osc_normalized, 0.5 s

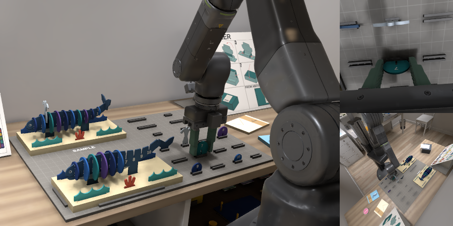R 452 -200 31, 0 0 -100, -16 -99 0, 44. Base. Camera -161 562 487, 65 -67 -35, -69 -72 9

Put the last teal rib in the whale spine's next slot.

[0.001, 0.049, 0.322, 0.003, 0.003, 0.268, 0.30, 0.000, 0.000, 0.000]
